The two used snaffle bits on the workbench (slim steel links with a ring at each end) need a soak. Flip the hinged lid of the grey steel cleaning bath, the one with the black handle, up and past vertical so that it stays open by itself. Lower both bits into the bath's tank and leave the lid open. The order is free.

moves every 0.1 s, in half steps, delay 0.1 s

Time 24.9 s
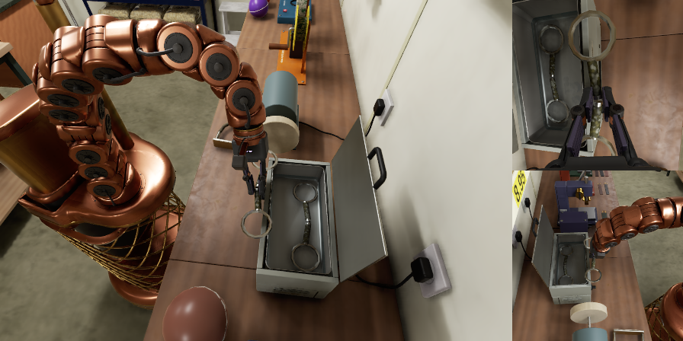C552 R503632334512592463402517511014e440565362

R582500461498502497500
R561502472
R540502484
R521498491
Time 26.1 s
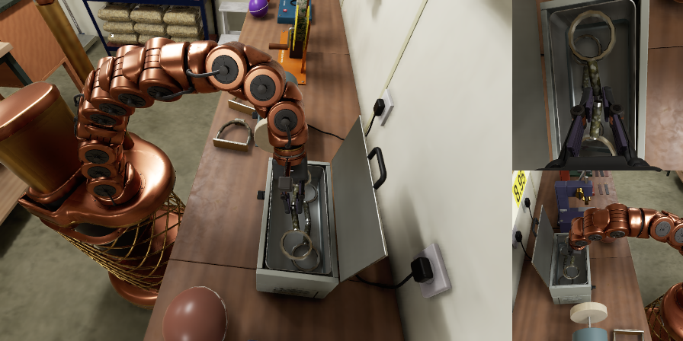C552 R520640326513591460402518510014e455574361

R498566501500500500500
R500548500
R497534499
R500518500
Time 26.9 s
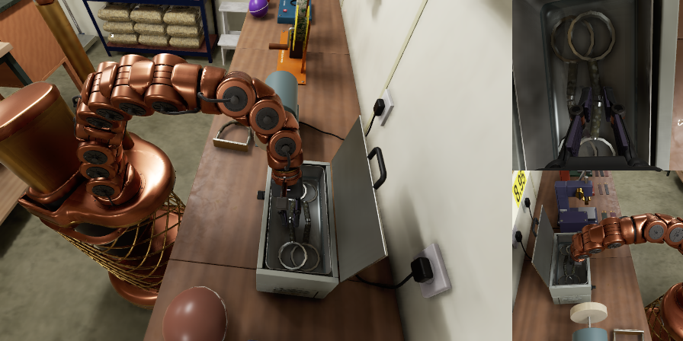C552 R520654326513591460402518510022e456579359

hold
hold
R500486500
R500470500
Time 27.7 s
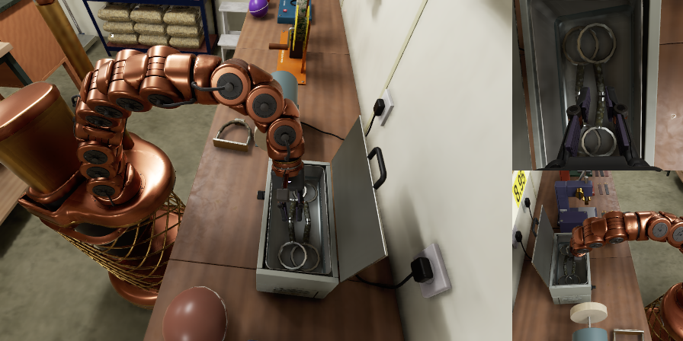C552 R519642326514591460402519510026e452572361

R453424505506500491500e429458482
R438434507505500490500e411456477
R432450506505500490500
R438464507505500490500
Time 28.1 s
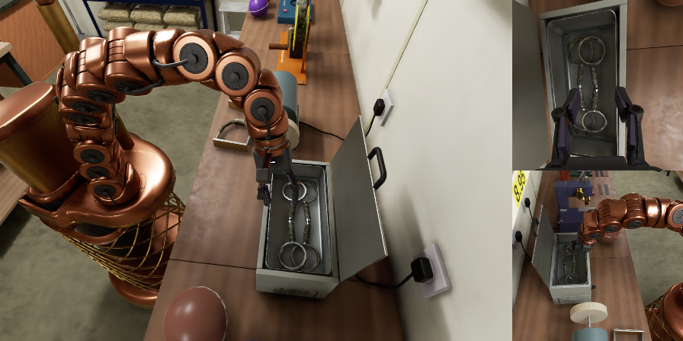C552 R508627327521591463404526510059e434563357

R453474505506500491500
R467484505
R486492500503500498500
hold
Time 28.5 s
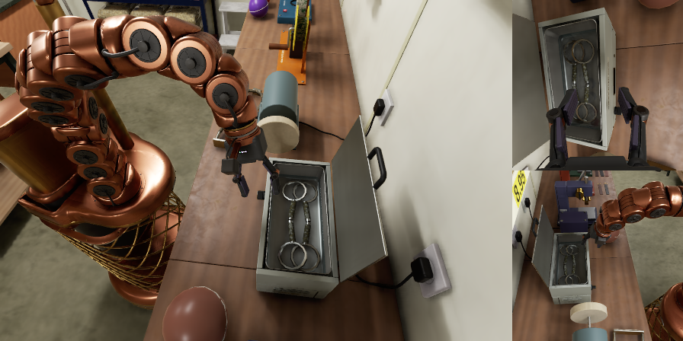C552 R499622328526590466406531511060e424560354

hold
hold
hold
hold
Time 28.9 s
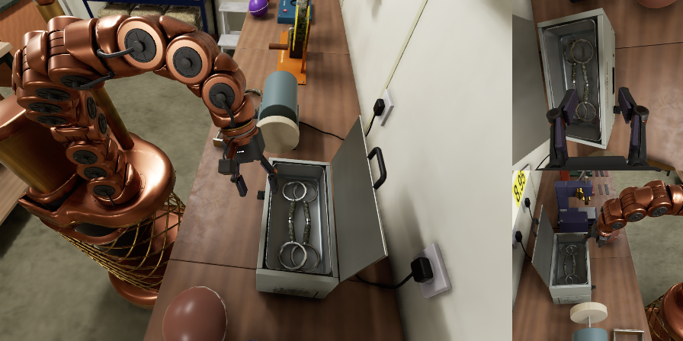C552 R499622328526591467406531511060e424560353

hold
hold
hold
R498500501
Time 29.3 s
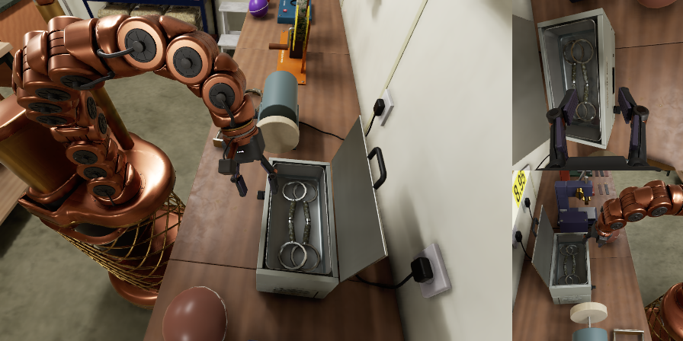C552 R499622328526591467406531511060e424560353

hold
hold
hold
hold
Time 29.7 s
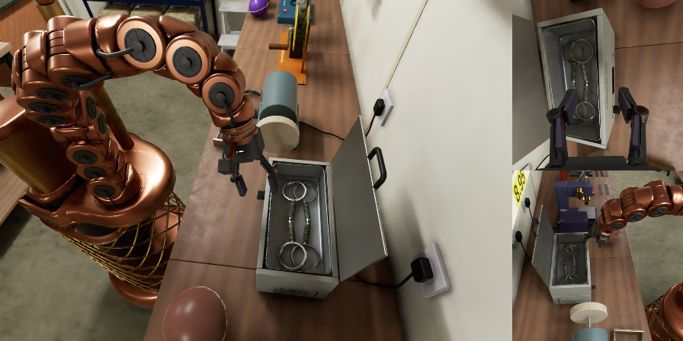C552 R499622328526591467406531511060e424560353

hold
hold
hold
hold
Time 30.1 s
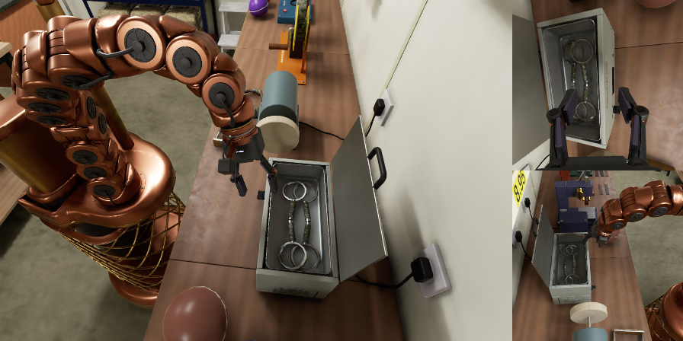C552 R499622328526591467406531511060e424560353

done
